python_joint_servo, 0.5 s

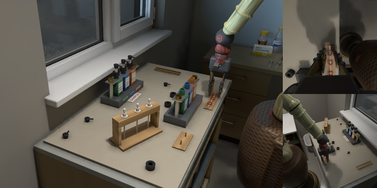R joints 2 -4 37 118 0 29 65, 410 -14 45, 0 0 -100, -92 -39 0, 27. Torso joints 167. Base. Camera -242 1075 655, 66 -59 -47, -66 -75 3
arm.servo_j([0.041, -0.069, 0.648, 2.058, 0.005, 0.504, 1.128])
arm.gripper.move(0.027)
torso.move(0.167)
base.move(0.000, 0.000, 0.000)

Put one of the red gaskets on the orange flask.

arm.servo_j([0.038, -0.105, 0.615, 2.069, 0.003, 0.564, 1.123])
arm.gripper.move(0.021)
